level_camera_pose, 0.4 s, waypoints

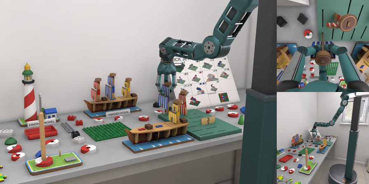R 137 446 1726, 0 100 -1, -4 -1 -100, 5, tips 0 -9 151, 8 4 151, -13 7 152. Base. Camera 1342, 0 25 97, 100 -1 0
R534612682500600499496499400005t500500500i500500500m500500500 B500500500

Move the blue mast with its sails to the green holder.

R534612681500600499496499400005t498514492i481496489m528483479
